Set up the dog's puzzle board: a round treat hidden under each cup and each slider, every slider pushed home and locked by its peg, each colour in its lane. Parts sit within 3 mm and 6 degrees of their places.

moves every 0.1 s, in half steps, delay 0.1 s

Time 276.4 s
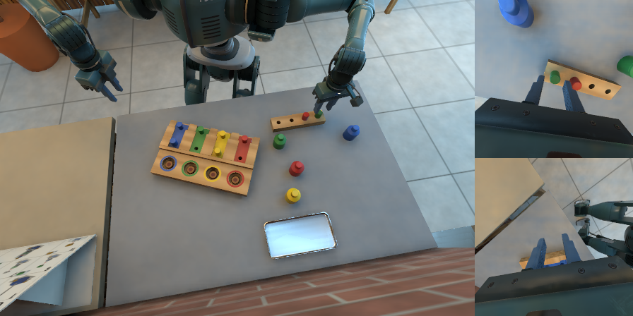C567 R397640369500600500526500597032e346570422 L572666368500600500404500473038e595613439

L497530497
L497532497
L499526498500500500476e501508502
L500516500e499510504
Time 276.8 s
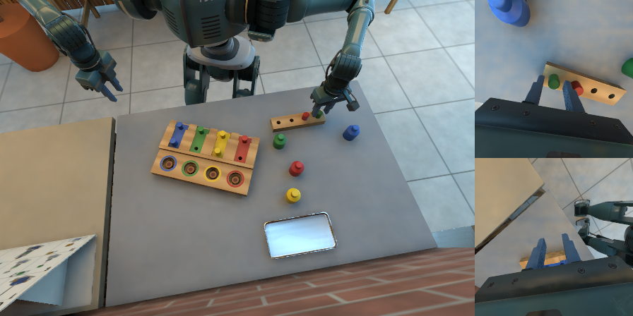C567 R397640369500600500526500597032e346570422 L571671368500600501404500473038e595612438

L500506500e500502500
L500502500
hold
hold
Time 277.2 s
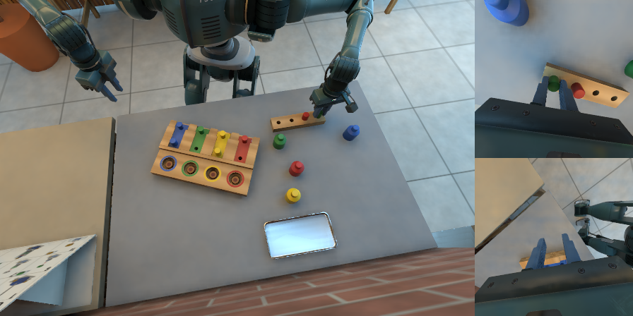C567 R397640369500600500526500597032e346570422 L572673368500600500404500473022e595613438

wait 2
L500486500
L500472500
L500464500
L500462500
